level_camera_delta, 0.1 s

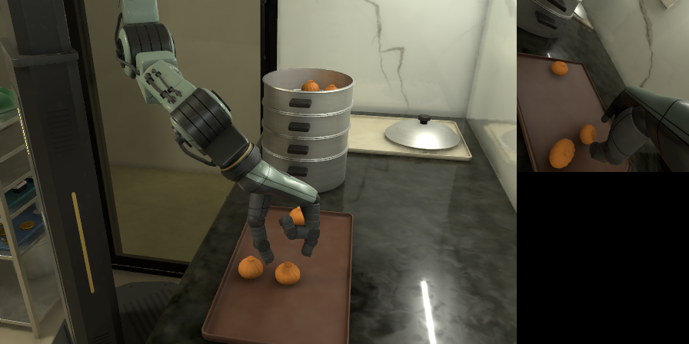R 47 457 647, 7 97 -23, 96 0 27, 29, tips 20 23 148, 19 89 150, 8 52 89, -13 49 79. Base. Camera 1336, 0 44 90, 100 0 0

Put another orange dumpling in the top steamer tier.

R501513501500500500501t500500500i500500500m500500499r500500500 B500500500
